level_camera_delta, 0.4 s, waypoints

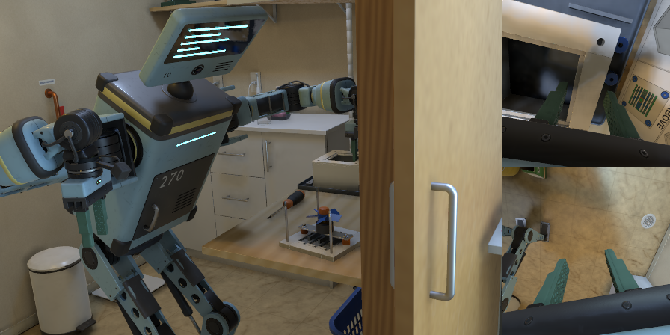R -330 370 972, 0 100 0, -18 0 -98, 50. L 337 448 1700, -1 100 1, 84 1 -55, 50. Base. Camera 542, -2 26 97, 100 7 0

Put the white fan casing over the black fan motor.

R500500500 L500506500500500500460 B500500500
